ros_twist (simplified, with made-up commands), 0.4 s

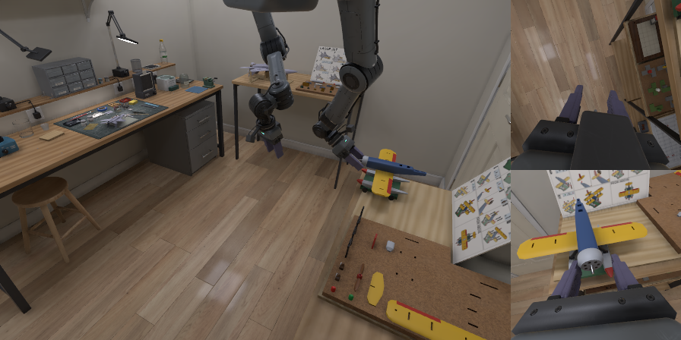R 365 -162 933, 43 -73 -53, -86 -51 0, 56. L 48 -10 992, 34 4 -94, 11 -99 0, 48. Base. Camera -477 -828 1534, 40 74 -55, 88 -47 1

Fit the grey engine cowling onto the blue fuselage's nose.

right_twist: {linear: {x: 0.000, y: 0.000, z: 0.000}, angular: {x: 0.00, y: 0.00, z: 0.00}}
right_gripper: {position: 0.056}
left_twist: {linear: {x: 0.000, y: 0.000, z: 0.000}, angular: {x: 0.00, y: 0.00, z: 0.00}}
left_gripper: {position: 0.048}
cmd_vel: {linear: {x: -0.019, y: 0.007}, angular: {z: -0.066}}
